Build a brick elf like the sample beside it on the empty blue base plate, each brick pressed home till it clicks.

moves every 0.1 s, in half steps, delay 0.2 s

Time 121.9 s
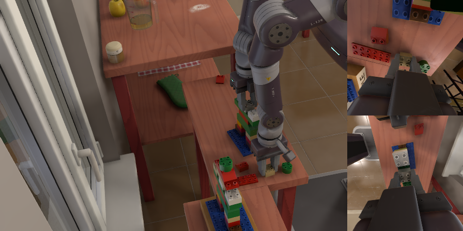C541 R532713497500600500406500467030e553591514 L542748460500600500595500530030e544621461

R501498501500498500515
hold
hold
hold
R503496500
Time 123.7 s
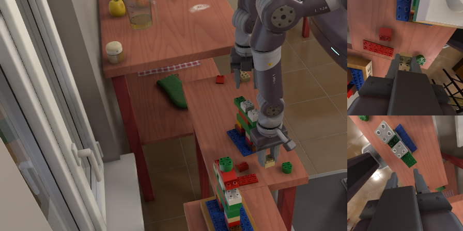C541 R534705515500600499403500523045e553581528 L542733461499600500595501530030e547603463

R505508541500536500500 L491400535500498497500e554414527
R505510541500536500500 L488408546500498497500
R504510543500538500500 L483418561
R505510541501538499500 L476436578
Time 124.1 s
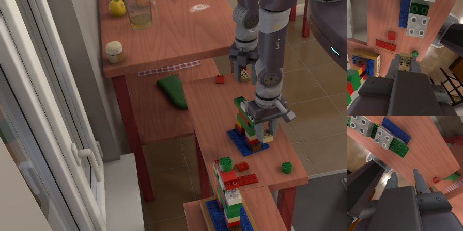C541 R534707524500600499413500550045e550582532 L540711468499600500595501532030e558584469

R504512540500538500500 L474456591501498499500
R504514540500538500500 L473476598
R504514540500538500500 L470492601
R507514540500538500500 L471508599500498500500
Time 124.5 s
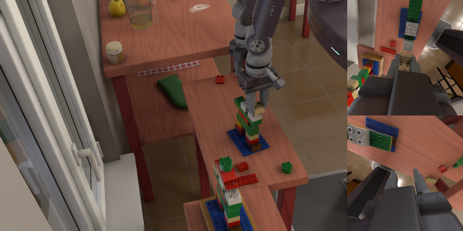C541 R535710533500600500431500573045e547584538 L534699485499600500594501533030e563579480

R505516538500538500500 L474522591
R505516538500538500500 L481538566
R507516537500536500500 L490548539
R505516536501536501500 L496540517504498502500
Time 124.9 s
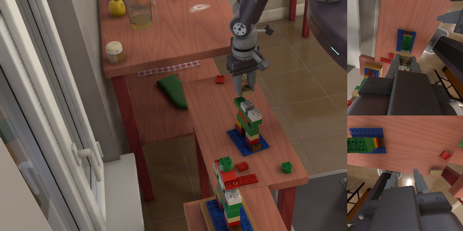C541 R536713541500600500455500589045e545587545 L528702505500600499594500533030e560586492

R505516536501538501500 L501526504
R507518537500538500500 L501512499
R507518537500538500500
R507516537500538500500
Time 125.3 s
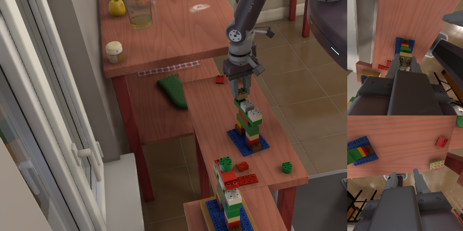C541 R536717550500600500482500598045e546591552 L527710508500600501594500534030e558591494

R507516537501538501500
R507516537501538501500
R507518537500538500500
R505516536500538500500
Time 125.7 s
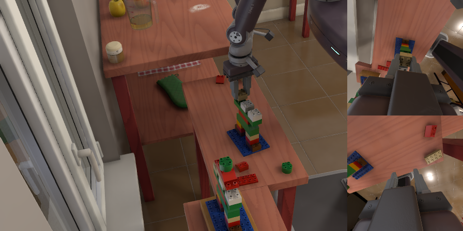C541 R537721558500600500511500599045e547595559 L527710508500600501594500534030e558591494

R505516536501536501500
R505516536501538501500
R507516537500538500500
R507516537500538500500
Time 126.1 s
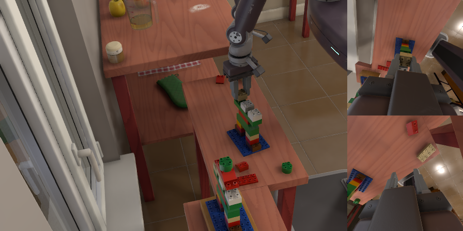C541 R538725566500600500539500592045e548599566 L527710508500600501594500534030e558591494

R505518536503538500500
R504518534503536500500
R504518534500536500500
R505520536500538500500
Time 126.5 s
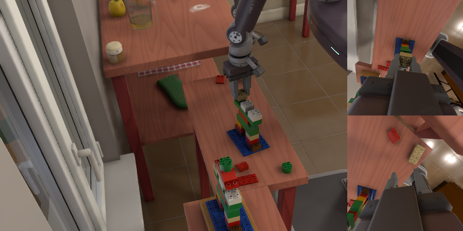C541 R539729575500600500564500577045e547603573 L527710508500600501594500534030e558591494

R507520534501538501500
R506524530501538501500
R504526526500536500500
R504526516500532500500
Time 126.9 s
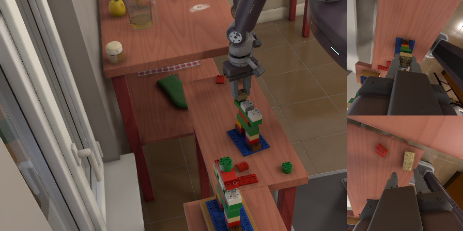C541 R539734582500600500583500556045e548608580 L527710508500600501594500534030e558591494

R501524507501526501500
R501516501501516501500
R501508499500510500500
hold
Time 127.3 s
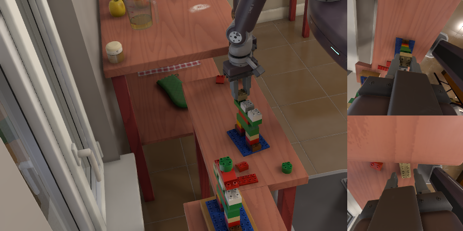C541 R539740586500600500593500536045e548614582 L527710508500600501594500534030e558591494

hold
hold
hold
R503498497
R504498496 L503498497
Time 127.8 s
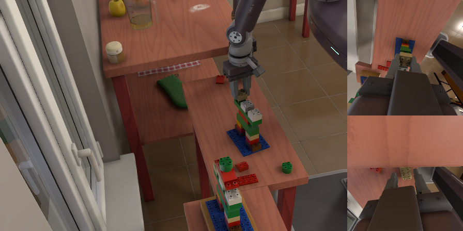C541 R539741586500600499594500533045e548614582 L527710508500600501594500534030e558591494

hold
hold
hold
R501508499501500499500 L501500499
R503520500 L500502500500498500500
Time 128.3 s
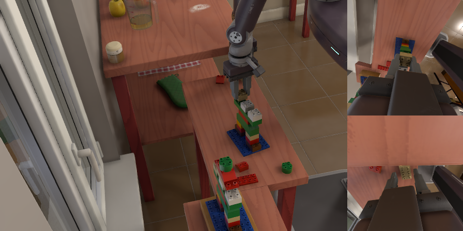C541 R540741585500600499594500533045e548614582 L527710508500600501594500534030e558591494

R503524500 L499502499
R501522499 L501504499
R503518497 L503504497
R503514497 L501506499
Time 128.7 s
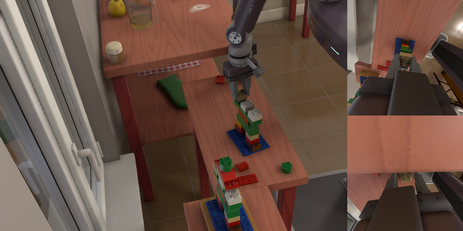C541 R540746586501600500594499533045e547619582 L527711508500600500594500535030e557592494

L501508499
R500500500501500501460 L501512499
R501498499501500501460 L503516497
R501498499500500500464 L503516497
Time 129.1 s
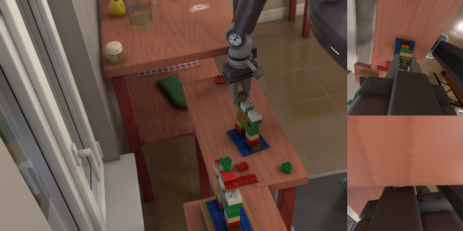C541 R540748585501600500594499533045e547621582 L527712508500600500594500535030e557594494

L503516497
hold
L503508497
L503500497
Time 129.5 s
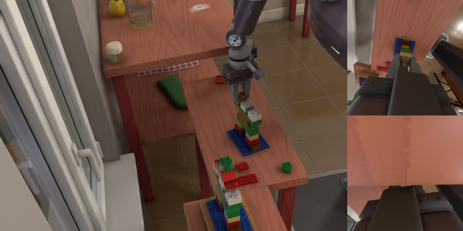C541 R540748585500600500594500533030e547621582 L527713508500600500594500535030e556594494

L503498497
hold
hold
L504498499499500501514
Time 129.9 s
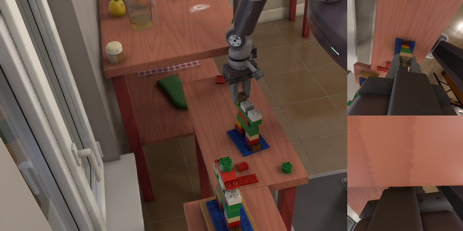C541 R540748585501600500594499533030e547621582 L527713508500600500594500535030e557594494

hold
L501498499500500500500
hold
R502490496 L501490499
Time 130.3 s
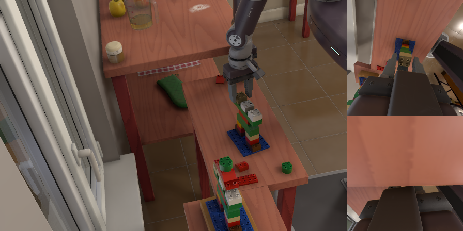C541 R540748585501600500594499533030e547621582 L527713508500600500594500535044e557594494

R502476496 L501474499
R501458480 L503458489500492500500
R498442450 L504446472500478500500
R498434426 L507450451500468500500
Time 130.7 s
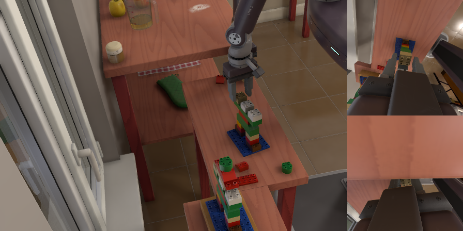C541 R540746585501600500594499533030e547619581 L527710508500600500594500535044e558592494

R496434412 L506466432500464500500
R496452428 L506482441500470500500
R500478465 L503492470
hold
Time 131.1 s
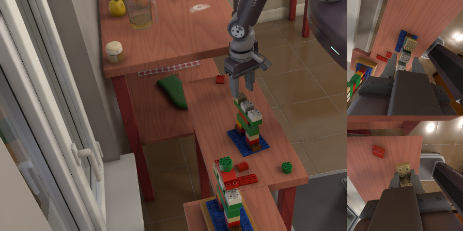C541 R538731570500600501594499534030e546604566 L528700497500600500583500556044e561582485

hold
hold
R503498500
Re497500500
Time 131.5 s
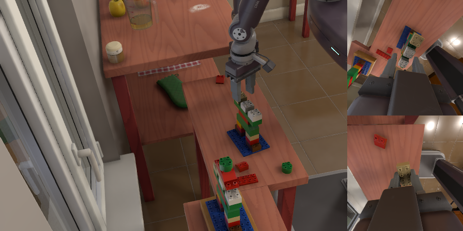C541 R538730568501600500594499533030e546603566 L528700495500600500581500559044e561582484

R499486482 L502500482500492500497
R497464446 L504500451500478500497
R495446418 L506502427500466500500
R497438405 L508506417501462501500
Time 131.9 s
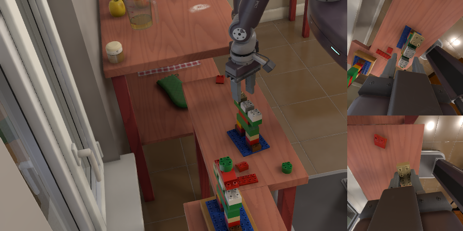C541 R538728565500600501594499533030e546600561 L528700493500600500578500563041e560581481

R496438404 L508512417500462500500
R494440408 L507518421500462500500
R494444408497498500500e508448428 L505524425499462501500e494508470
R495448405e531456434 L505530425497462500500e485522451
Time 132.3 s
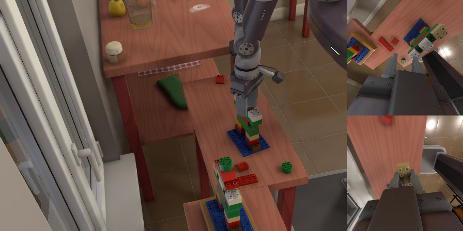C541 R536715545500600501594500533030e544587544 L529702475500600501558499582041e558582470

R496452404 L506534427500462500500e478528449
R492450393 L506540432500462500500
R491462392503500500500 L505544434499462501500
R492484393 L504550436499462501500
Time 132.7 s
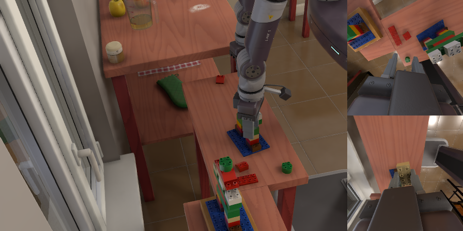C541 R535705525500600500594501534030e551579530 L530709459500600501532499595041e554588459

R492496402 L504552442499464501500
R495506418 L504556448497464500500
R498514442 L503556459497466500500
R500518470 L503552476499470501500
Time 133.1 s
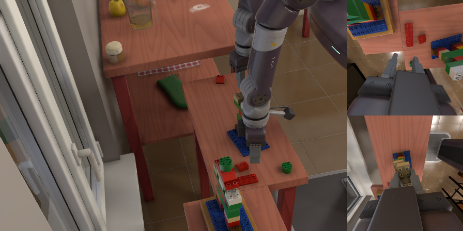C541 R533702503500600501594500534030e555581519 L530721446500600501504499600041e551598449

R499514490 L502542490499478501500
R500508500 L501528499499486501500
L501514501500492500500
L501504501
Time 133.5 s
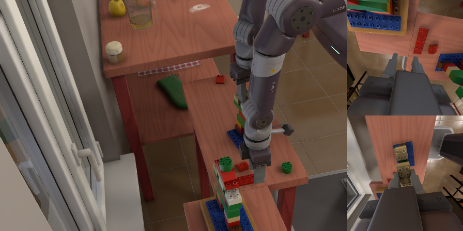C541 R532706497500600500594500534030e555584516 L531731440500600500484500599041e549607446

hold
hold
hold
hold
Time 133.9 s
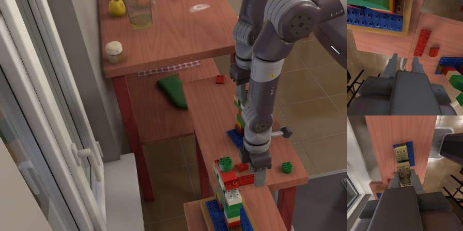C541 R532706497500600500594500534030e555584516 L531733440500600500482500598041e548608446

R501498504 L500498503
R500498506 L501498504
R501498504 L501498504
hold
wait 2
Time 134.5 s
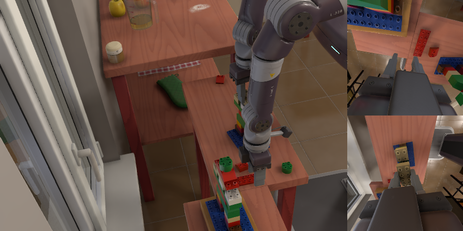C541 R532706497500600500594500534030e554584516 L530733441500600500482500598041e548608446

R501502501
R501506501500498500500
R501508501
R501508501
R501510501
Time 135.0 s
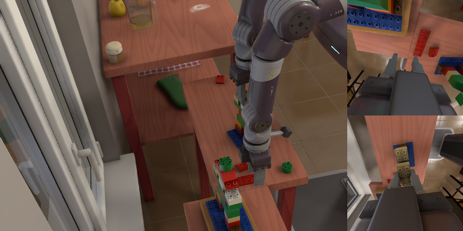C541 R532707497500600500594500535030e554585516 L530733441500600500482500598041e548608446

R501512501
R501514501
R501516501
hold
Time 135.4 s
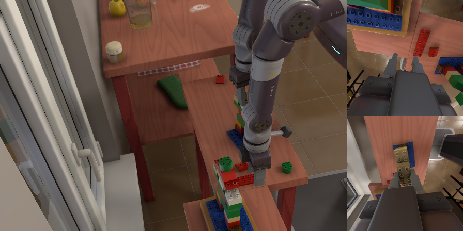C541 R532708497500600500594500535030e553587515 L531733441500600500482500598041e548608446

hold
R501508501
R501500501
R501498501
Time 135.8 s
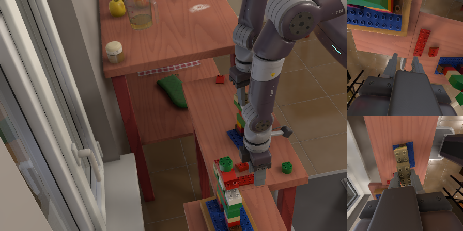C541 R532708497500600500594500535030e553587515 L531733441500600500482500598041e548608446

hold
hold
R504498502499500501515
hold
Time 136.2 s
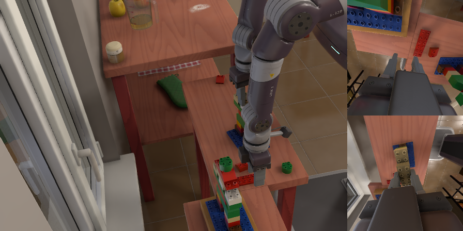C541 R532708497500600500594500535030e553587515 L530733441500600500482500598041e548608446

R501498501
hold
R501490501 L497500506
R503476503 L491502514
